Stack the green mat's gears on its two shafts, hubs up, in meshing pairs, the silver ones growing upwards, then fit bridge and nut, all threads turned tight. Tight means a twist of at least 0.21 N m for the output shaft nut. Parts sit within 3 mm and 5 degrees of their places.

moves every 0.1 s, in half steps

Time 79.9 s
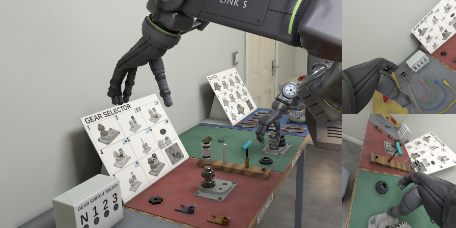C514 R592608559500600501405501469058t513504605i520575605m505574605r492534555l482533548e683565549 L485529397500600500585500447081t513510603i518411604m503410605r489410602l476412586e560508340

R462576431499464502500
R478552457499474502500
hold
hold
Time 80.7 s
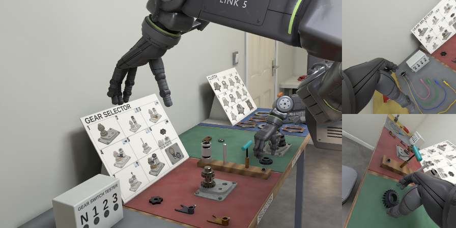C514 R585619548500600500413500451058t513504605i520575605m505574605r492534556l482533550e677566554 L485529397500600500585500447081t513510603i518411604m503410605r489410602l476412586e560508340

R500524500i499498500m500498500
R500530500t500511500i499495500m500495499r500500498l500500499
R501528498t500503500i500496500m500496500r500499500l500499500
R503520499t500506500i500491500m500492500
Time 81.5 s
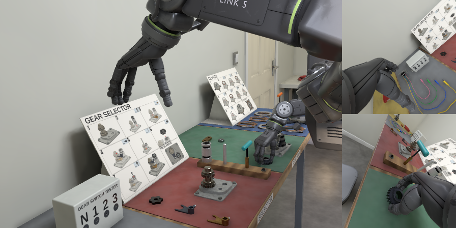C514 R586625548500600500413500451044t513511605i520568606m505569605r492534554l482533549e677568552 L485529397500600500585500447081t513510603i518411604m503410605r489410602l476412586e560508340

Rt500512498i499494499m500493498l500500498
Rt500513498i499493499m500492498r500500498
Rt501515498i499492499r500500498l500500498
R502496501500502500500t501516498m500492499
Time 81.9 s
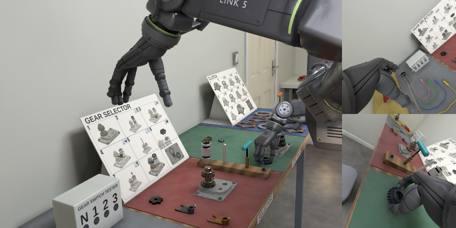C514 R585625548500600500413500451042t513512604i520567605m505568605r492534551l482533546e677568552 L485529397500600500585500447081t513510603i518411604m503410605r489410602l476412586e560508340

R506474509500508500500t501517497i499492499m500491498r500501498l500501498
R512446518499518502500t501518497
R523414537499528502500
R534394554500538500500t501520496i499490499m500489498r499501498l500501499e545478472
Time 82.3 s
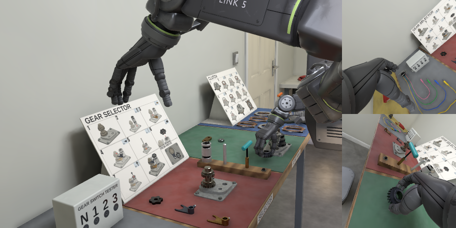C514 R587617551499600500408499460042t513513604i520567605m505568605r492535550l482534545e679565552 L485529397501600500585500447081t513510603i518411604m503410605r489410602l476412586e560508340

R544384571500544500500t501521496l500501498
R552384581501548498500t501522495i499489499m500488497
R558396589501550498500
R560414593501552498500t502523495r500501499
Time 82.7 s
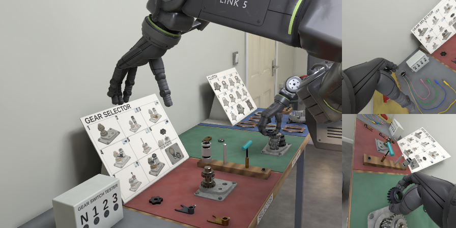C514 R595600564500600500401500484041t512513604i520566605m505567605r491535548l481535543e686565546 L486529397500600500585500447081t513510603i518411604m503410605r489410602l476412586e560508340

R563440600501552498500
R564462603500552500500
R562488602500548500500
R559504592500544500500e509506482
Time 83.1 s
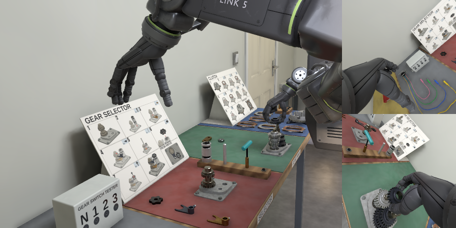C514 R604594579500600500401500510041t512513604i520566605m505567605r491536547l481535543e688567541 L486529397500600500585500447081t513510603i518411604m503410605r489410602l476412586e560508340

R542510567501532498500
R525508538
hold
hold
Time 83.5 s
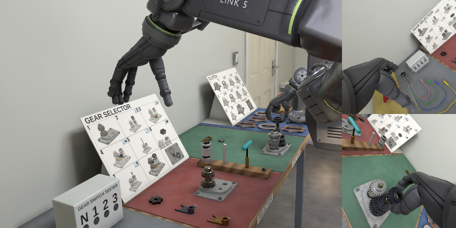C514 R608595586500600500402500521041t512513604i520566605m505567605r491536547l481535543e689567540 L486529397500600500585500447081t513510603i518411604m503410605r489410602l476412586e560508340

hold
hold
R499512497502500501500
R501526496
R501540496
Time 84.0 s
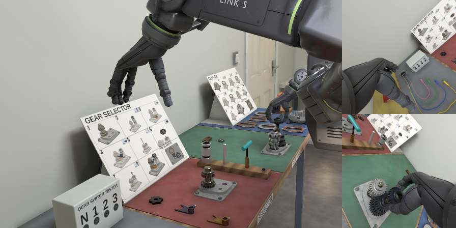C514 R608597586500600501402500521041t512513604i520566605m505567605r491536547l481535543e689567539 L486529397500600500585500447081t513510603i518411604m503410605r489410602l476412586e560508340

R501546498
R501544498
R501538498
R501532498
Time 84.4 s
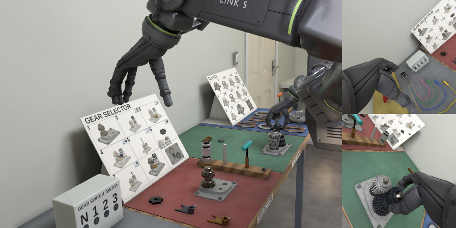C514 R608604585500600501402500521041t512513604i520566605m505567605r491536547l481535543e690569538 L486529397500600500585500447081t513510603i518411604m503410605r489410602l476412586e560508340

R500528500t501517497i499492499m500491498
Rt500506500i500497500m500497500
Rt500499500i500501500m500501500
Rt500499500i500501500m500501500
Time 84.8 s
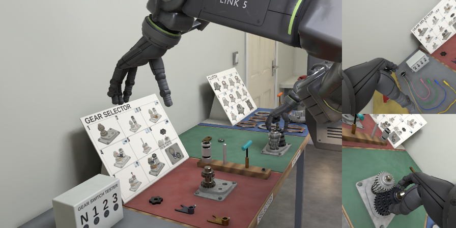C514 R608607585500600501402500521044t512511605i520567606m505568605r491536547l481535543e689570537 L486529397500600500585500447081t513510603i518411604m503410605r489410602l476412586e560508340

Rt500499500i500502500m500502500
Rt500498500i500503500m500502500
Rt500495500i500505500m500505500r500499501l500500501
Rt500496500i500503500m500504500r500498503l500500502
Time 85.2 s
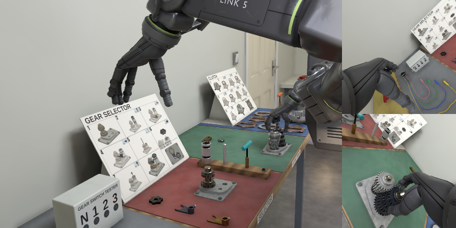C514 R608608585500600501402500521052t512507605i520571606m505572605r491535548l481535543e689570537 L486529397500600500585500447081t513510603i518411604m503410605r489410602l476412586e560508340

Rt500498500m500501500r500499502l500499503
Rr500499505l501498505
Re488528489
Rr500499504l500500502e471558478
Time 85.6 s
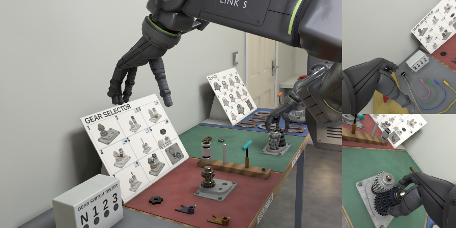C514 R608608585500600501402500521053t512506605i520572605m505572605r491534553l482533548e689571537 L486529397500600500585500447081t513510603i518411604m503410605r489410602l476412586e560508340

Rr500500502l500500501e453584469
Rr500500502l500500501e441592466
Re438586470
hold
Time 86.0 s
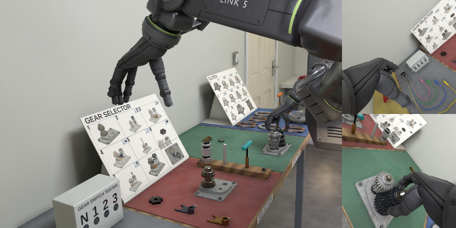C514 R608607585500600501402499521053t512506605i520572605m505572605r491534555l482533549e682584532 L486529397500600500585500447081t513510603i518411604m503410605r489410602l476412586e560508340

hold
hold
hold
hold
R500474500e513480513
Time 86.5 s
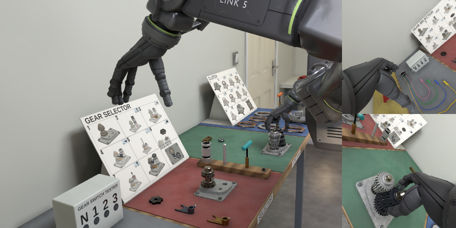C514 R608607585500600501402500521053t512506605i520572605m505572605r491534555l482533549e678587531 L486529397500600500585500447081t513510603i518411604m503410605r489410602l476412586e560508340

R497446501t501502500i500498500m500497500e528450533
R484410509i500499500m500499500e537414563
R466394518500502500500t501510500i499496500m500495500r500500499e529394587
R431422535500508500500t500503500i500497500m500497500r501500500e495406600
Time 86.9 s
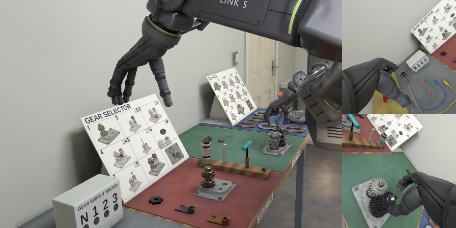C514 R606597586500600501402500521048t513509605i520570606m505570605r491534555l482533549e683577538 L486529397500600500585500447081t513510603i518411604m503410605r489410602l476412586e560508340

R397464549500514500500t500507499i500496499m500496499r500500499
R375508561499518502500t500498500i500499500m500499500r500500501
R367532565499518502500
R371544567501516503500m500501500
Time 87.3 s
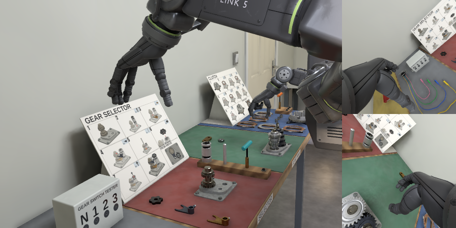C514 R589594594500600500404500529042t513512605i520567605m505567605r492534556l482533549e676565555 L485529397500600500585500447081t513510603i518411604m503410605r489410602l476412586e560508340

R380550569502514501500e403462577
R383552571502514501500e382520551
R378554570503514502500
R371554567503514502500
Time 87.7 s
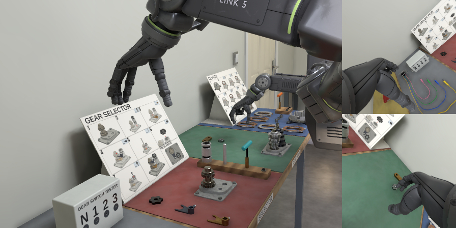C514 R571602606500600499407501536044t513511605i520568605m505568605r492534556l482533549e659564565 L485529397500600500585500447081t513510603i518411604m503410605r489410602l476412586e560508340

R363554565503512502500
R362556562502512501500
R363558560502510501500
R376560552503512499500
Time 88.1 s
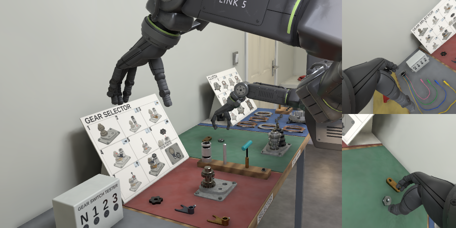C514 R551611616500600499410500543044t513511605i520568605m505568605r492534556l482533549e634573566 L485529397500600500585500447081t513510603i518411604m503410605r489410602l476412586e560508340

R395560543503512499500
R427546526
R458528513
hold
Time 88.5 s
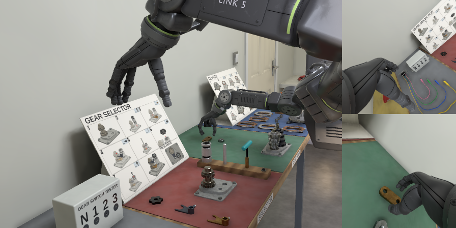C514 R538619622500600499412501548044t513511605i520568605m505568605r492534556l482533549e615572564 L485529397500600500585500447081t513510603i518411604m503410605r489410602l476412586e560508340

hold
hold
hold
R499514497t500503500i500498500m500498501
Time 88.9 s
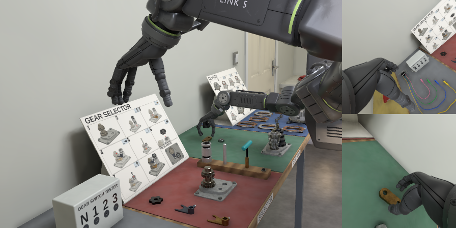C514 R537619623500600500412500548044t513511605i520568605m505568605r492534556l482533549e614572564 L485529397500600500585500447081t513510603i518411604m503410605r489410602l476412586e560508340

R501524496t500504500m500499500r500500499
R501532496t500511498i500495499m500496499r500500498l501500499
R502528497t500504500i500496500m500496500r500500499l501499501
R503520499t500507500i500491500m500491500r500500501
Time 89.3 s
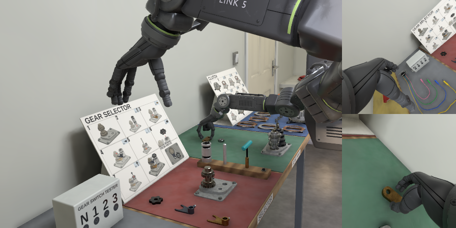C514 R537624622500600500412500548033t513518604i520563605m505564605r492534555l482533549e613573563 L485529397501600500585500447081t513510603i518411604m503410605r489410602l476412586e560508340

R503512499t500508501i500489501m500489501r500500501l500500501
Rt500502500i500499500m500499500
Rt500509498i499498499m500499499r500500498l500500499
Rt501517494i499494497m500495497l500500498
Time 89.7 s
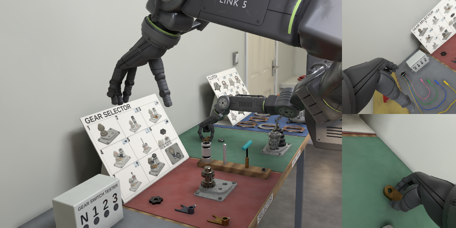C514 R537625622500600500412500547026t513520605i520559606m505559605r492534555l482533550e612573563 L485529397500600500585500447081t513510603i518411604m503410605r489410602l476412586e560508340

Rt502521493i499490497m500491497r500500497
Rm500491497l501500498
Rt502520493i499488497m500489496r500500498l501500498
R504496498r500500498
R519478489r500500498l500500498
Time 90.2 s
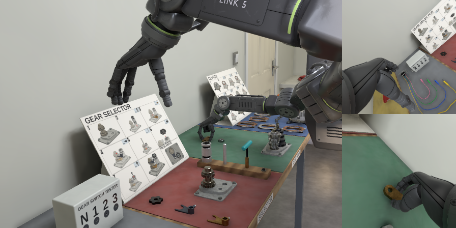C514 R537625622500600500412500547023t513523604i520558605m506558605r492534552l483533547e612573563 L485529397501600500585500447081t513510603i518411604m503410605r489410602l476412586e560508340

R540456476500502500500r500500498l500500498
R574438458
R599430441500504500500r500500498l500500498
R620430429
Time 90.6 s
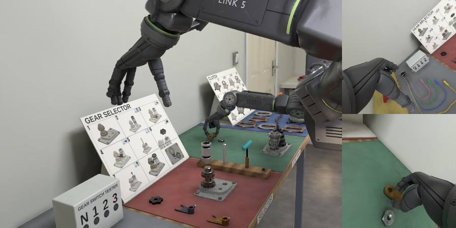C514 R545618617500600500413500549023t513523604i520558605m506558605r492533550l482533545e627576564 L485529397501600500585500447081t513510603i518411604m503410605r489410602l476412586e560508340

R626434423500502500500
R628440420498502499500
R628442420498502499500r500501499l500501499
R625446420498502499500
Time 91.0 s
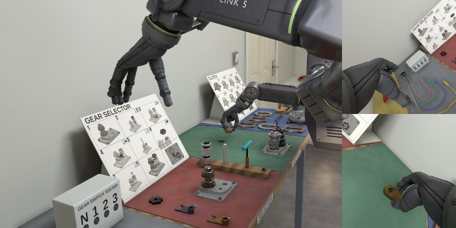C514 R564609606499600501414499551023t513523604i520558605m506558605r492534548l482533544e653570564 L485529397501600500585500447081t513510603i518411604m503410605r489410602l476412586e560508340

R616446421e638408481
R612446419e619456455
R615444418497500498500m499490497r499501499l500501500e607506427
R623444421498502499500e601536404
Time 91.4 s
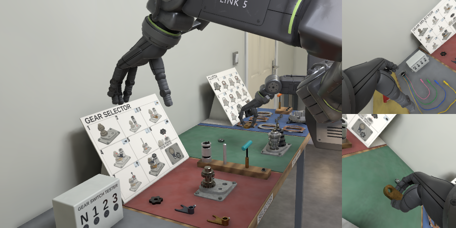C514 R582601594499600500414499551023t513523604i520558605m506558605r492534548l482534543e673562559 L485529397501600500585500447081t513510603i518411604m503410605r489410602l476412586e560508340

R632442425499504497500e599538391
R624460434e587530392
R604486445499504497500e568526401
R572502461499504497500
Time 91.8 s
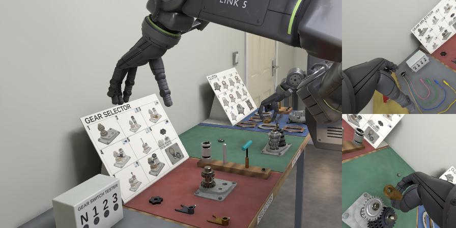C514 R600594583499600500415499552023t513523604i520558605m505558605r491535547l482535543e687568542 L486529397500600500585500447081t513510603i518411604m503410605r489410602l476412586e560508340

R541508479
hold
hold
hold
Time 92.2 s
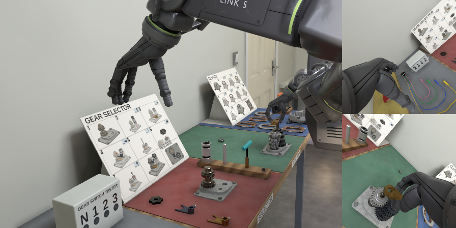C514 R605596580500600500416500554023t513523604i520558605m505558605r491535547l482535543e690569537 L486529397500600500585500447081t513510603i518411604m503410605r489410602l476412586e560508340

hold
R502500497502498497500
R502502497
R502506497504498498500
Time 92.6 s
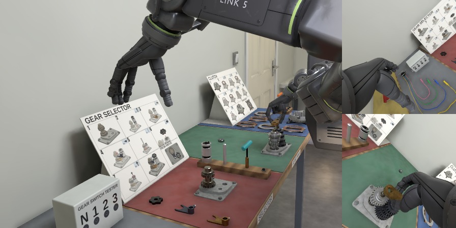C514 R605596580501600501415500553023t513523604i520558605m505558605r491535547l482535543e690569537 L486529397500600500585500447081t513510603i518411604m503410605r489410602l476412586e560508340

R501508498
R501510498
R501510498
hold
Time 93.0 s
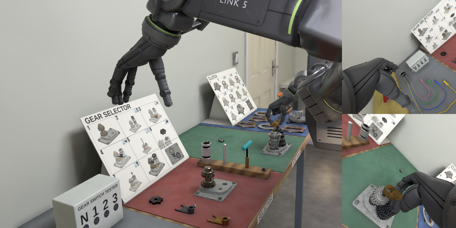C514 R605598580501600502415500553023t513523604i520558605m505558605r491535547l482535543e690569536 L486529397500600500585500447081t513510603i518411604m503410605r489410602l476412586e560508340

R500504500
hold
hold
hold
R501510498
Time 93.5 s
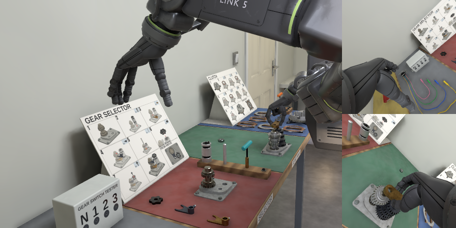C514 R605598580501600502415500553023t513523604i520558605m505558605r491535547l482535543e690569536 L486529397500600500585500447081t513510603i518411604m503410605r489410602l476412586e560508340

R501522498
R503528499
R503526499t502515495i499491498m500492497r500501500
R503518499t501505499i500497499m500497499
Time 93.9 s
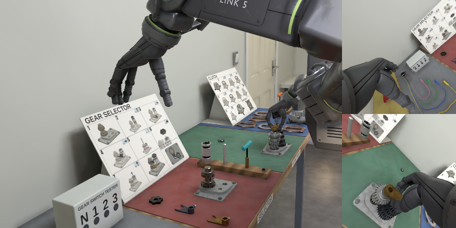C514 R605602580501600502415500553023t513523604i520558605m505558605r491535547l482535543e690570535 L485529397500600500585500447081t513510603i518411604m503410605r489410602l476412586e560508340

R501510498t500499500i500501500m500501500r500499500
R501502498t500499500i500501500m500501500r500499500
Rt500498500i500502500m500502500
Rt500498500i500502500m500502500
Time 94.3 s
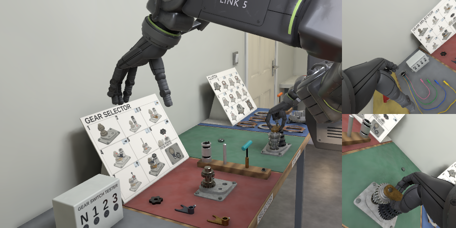C514 R605603580501600502415500553028t513521604i520561605m505561605r491535547l482535543e690571535 L486529397500600500585500447081t513510603i518411604m503410605r489410602l476412586e560508340

Rt500494500i500504500m500504500r500500501l500499501
Rl500499503
Ri500501500m500502500r500499505
Rr500499504l501499505
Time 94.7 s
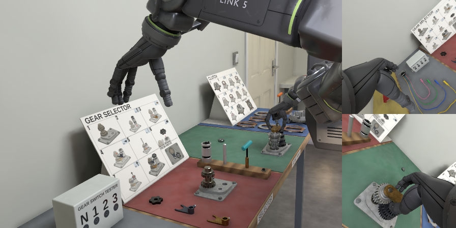C514 R605603580501600502415500553036t513515604i520564605m505564605r492534550l481534546e690571535 L486529397500600500585500447081t513510603i518411604m503410605r489410602l476412586e560508340

R502500501e493514496
Rr500500502l501499503e486532488
R502496501t500497500i500503500m500502500r500500502e478542486
R500472500t500496500i500504500m500504500l500500501e481530497
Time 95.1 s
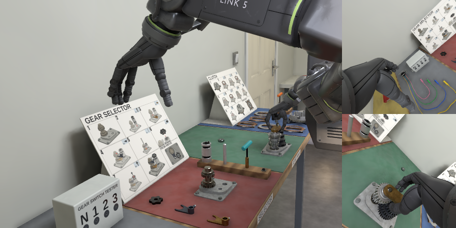C514 R605602580501600502415500553039t513514604i520565605m505565605r492533554l482533549e689574533 L486529397500600500585500447081t513510603i518411604m503410605r489410602l476412586e560508340

R495446504m500503500r500500502
R477430516500492500500
R456428530500482500500
R434458545498468499500
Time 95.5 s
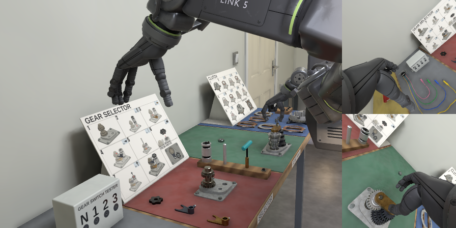C514 R601593583501600502412500548043t513511604i520567605m505567605r492533555l482533550e686574539 L486529397500600500585500447081t513510603i518411604m503410605r489410602l476412586e560508340

R419490556498458499500
R403524565499456502500
R396542570499458502500
R397552571501464503500
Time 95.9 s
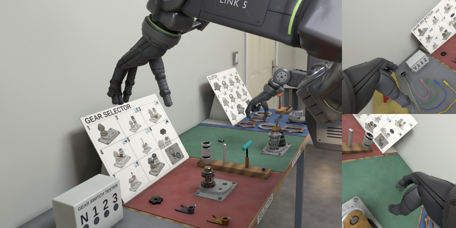C514 R586596592501600500404501527043t513511604i520567605m505567605r492533555l482533550e677564555 L486529397500600500585500447081t513510603i518411604m503410605r489410602l476412586e560508340

R410554570502470501500e416440579
R417556574502476501500e402508550
R413560576501474503500
R399566575501470503500
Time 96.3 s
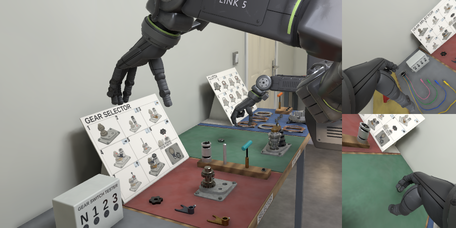C514 R573605604501600500401501513044t513511604i520567605m505567605r492533555l482533550e662561565 L485529397500600500585500447081t513510603i518411604m503410605r489410602l476412586e560508340

R387570571501464503500
R387572564502462501500
R401570554502460501500
R424560538502464501500
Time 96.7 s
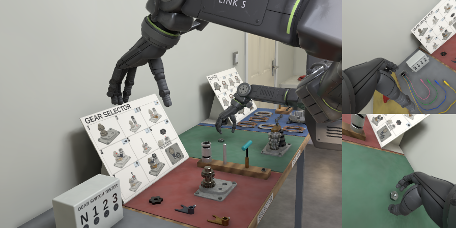C514 R557616615500600499400500494044t513511604i520567605m505567605r492533555l482533550e636571567 L485529398500600500585500447081t513510603i518411604m503410605r489410602l476412586e560508340

R453538519
R477520506
R491508499
hold
